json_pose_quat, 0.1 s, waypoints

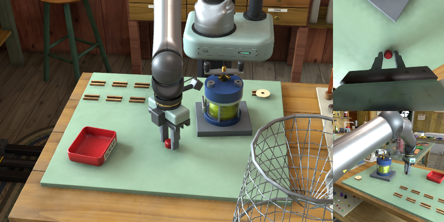R 712 -74 32, 0 0 -100, 68 73 0, 32. Base. Camera 1685 81 855, -79 -13 -59, -14 99 -3
{"arm": {"position": [0.712, -0.074, 0.032], "rotation": [0.001, 0.366, 0.931, -0.001], "gripper": 0.032}, "base": [0.000, 0.000, 0.000]}

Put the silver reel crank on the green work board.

{"arm": {"position": [0.712, -0.074, 0.062], "rotation": [0.000, 0.410, 0.912, -0.001]}}
